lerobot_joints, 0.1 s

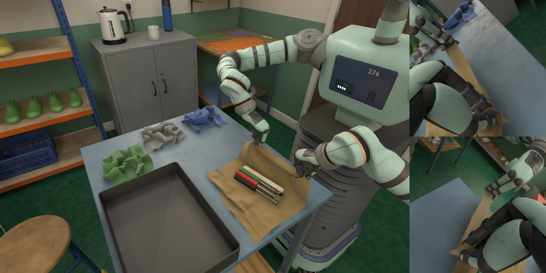R joints 69 53 -53 104 128 -82 -11, 444 -77 107, -11 0 -99, -10 99 1, 0, tips 13 25 103, 18 36 103, 3 35 104. L joints 49 42 -30 116 110 -100 16, 420 82 88, -11 0 -99, -17 99 1, 0, tips 13 -24 104, 17 -36 103, 5 -35 104. Torso joints 200. Base. Camera 904 330 576, -42 -68 -60, -85 53 -1
{"right_j1.pos": 69.2, "right_j2.pos": 52.9, "right_j3.pos": -52.5, "right_j4.pos": 104.5, "right_j5.pos": 127.7, "right_j6.pos": -82.5, "right_j7.pos": -11.5, "right_grip.pos": 0, "right_thumb_x.pos": 12.9, "right_thumb_y.pos": 24.7, "right_thumb_z.pos": 103.5, "right_index_x.pos": 17.7, "right_index_y.pos": 35.8, "right_index_z.pos": 103.2, "right_middle_x.pos": 3.2, "right_middle_y.pos": 34.9, "right_middle_z.pos": 103.7, "left_j1.pos": 48.9, "left_j2.pos": 42.2, "left_j3.pos": -30.4, "left_j4.pos": 115.8, "left_j5.pos": 110.1, "left_j6.pos": -99.9, "left_j7.pos": 15.7, "left_grip.pos": 0, "left_thumb_x.pos": 13.2, "left_thumb_y.pos": -24.4, "left_thumb_z.pos": 103.8, "left_index_x.pos": 17.1, "left_index_y.pos": -36.0, "left_index_z.pos": 103.3, "left_middle_x.pos": 5.3, "left_middle_y.pos": -34.9, "left_middle_z.pos": 104.1, "t1.pos": 199.7, "forward.pos": 0.0, "left.pos": 0.0, "turn_left.pos": 0.0}

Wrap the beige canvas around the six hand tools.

{"right_j1.pos": 71.2, "right_j2.pos": 51.0, "right_j3.pos": -52.9, "right_j4.pos": 99.0, "right_j5.pos": 131.1, "right_j6.pos": -85.2, "right_j7.pos": -13.4, "right_grip.pos": 0, "right_thumb_x.pos": 14.9, "right_thumb_y.pos": 41.8, "right_thumb_z.pos": 97.6, "right_index_x.pos": 15.9, "right_index_y.pos": 26.4, "right_index_z.pos": 97.9, "right_middle_x.pos": 4.4, "right_middle_y.pos": 31.7, "right_middle_z.pos": 101.4, "left_j1.pos": 50.6, "left_j2.pos": 41.9, "left_j3.pos": -30.5, "left_j4.pos": 112.4, "left_j5.pos": 111.7, "left_j6.pos": -100.2, "left_j7.pos": 14.9, "left_grip.pos": 0, "left_thumb_x.pos": 15.0, "left_thumb_y.pos": -41.3, "left_thumb_z.pos": 98.5, "left_index_x.pos": 15.8, "left_index_y.pos": -25.1, "left_index_z.pos": 97.4, "left_middle_x.pos": 3.7, "left_middle_y.pos": -31.9, "left_middle_z.pos": 101.3, "t1.pos": 199.7, "forward.pos": -0.2, "left.pos": 0.0, "turn_left.pos": 0.0}
